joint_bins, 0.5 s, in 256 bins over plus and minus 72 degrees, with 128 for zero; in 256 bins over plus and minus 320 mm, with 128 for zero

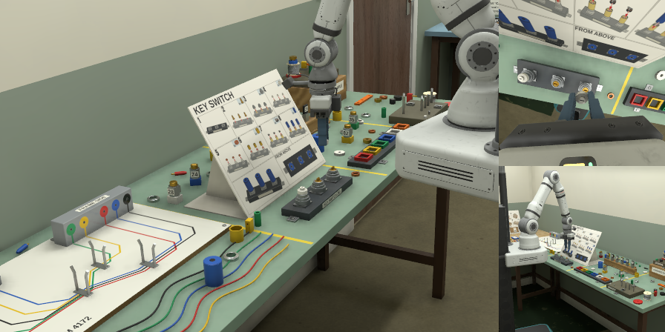R joints -23 29 134 -1 18 -8, 405 142 136, 0 -1 -100, 53 -85 1, 23. Torso joints 598. Base. Camera -633 1400 683, 68 -65 -35, -71 -71 -6

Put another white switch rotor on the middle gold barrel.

112 138 127 128 120 145 32 128 128 128 128
